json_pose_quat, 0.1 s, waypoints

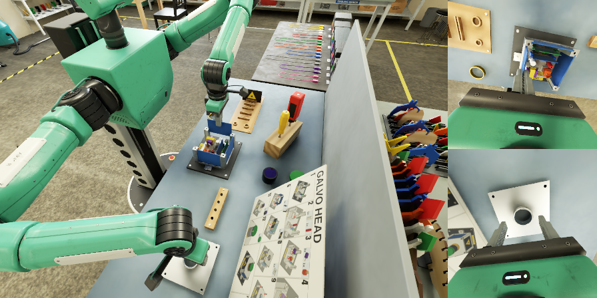R 516 -484 48, 0 1 -100, -100 0 0, 70. L 437 -31 136, 0 0 -100, 0 -100 0, 2. Base. Camera 669 -586 666, -24 61 -75, 94 33 -3
{"right": {"position": [0.516, -0.484, 0.048], "rotation": [0.003, -0.706, 0.709, 0.002], "gripper": 0.070}, "left": {"position": [0.437, -0.031, 0.136], "rotation": [0.001, 1.000, 0.000, -0.001], "gripper": 0.002}, "base": [0.000, 0.000, 0.000]}

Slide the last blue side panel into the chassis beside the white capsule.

{"right": {"position": [0.516, -0.484, 0.047], "rotation": [-0.001, -0.705, 0.710, -0.003]}, "left": {"position": [0.437, -0.031, 0.100], "rotation": [0.006, 1.000, -0.003, 0.002], "gripper": 0.000}}
